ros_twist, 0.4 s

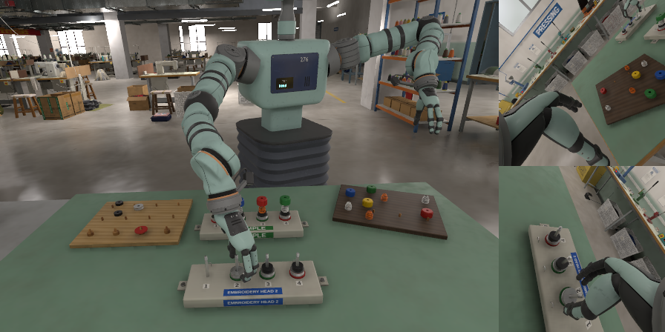R 625 -406 58, -22 -5 -97, 96 17 -22, 42, tips 13 12 105, 21 67 105, 6 67 106. L 427 260 206, 0 0 -100, -94 34 0, 81, tips 13 10 103, 18 -89 104, 3 -90 105. Base. Camera 1086 -541 457, -87 31 -37, 35 94 -3

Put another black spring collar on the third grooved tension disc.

right_twist: {linear: {x: -0.050, y: -0.032, z: 0.126}, angular: {x: 0.03, y: -0.07, z: 0.04}}
right_gripper: {position: 0.044}
right_thumb: {thumb_x: 0.000, thumb_y: 0.000, thumb_z: 0.000}
right_index: {index_x: 0.000, index_y: 0.000, index_z: 0.000}
right_middle: {middle_x: 0.000, middle_y: 0.000, middle_z: 0.000}
left_twist: {linear: {x: 0.000, y: 0.000, z: 0.000}, angular: {x: 0.00, y: 0.00, z: 0.00}}
left_gripper: {position: 0.081}
left_thumb: {thumb_x: 0.000, thumb_y: 0.000, thumb_z: 0.000}
left_index: {index_x: 0.000, index_y: 0.000, index_z: 0.000}
left_middle: {middle_x: 0.000, middle_y: 0.000, middle_z: 0.000}
cmd_vel: {linear: {x: 0.000, y: 0.000}, angular: {z: 0.000}}
